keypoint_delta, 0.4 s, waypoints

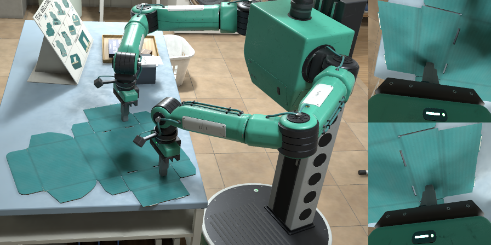R -129 978 1548, 0 100 -1, -45 1 89, 0. L 14 978 1260, 1 100 0, -45 0 89, 0. Camera 993, 4 54 84, 100 -8 0

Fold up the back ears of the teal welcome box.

R513505539497499500501499502 L482504525502500502498500501
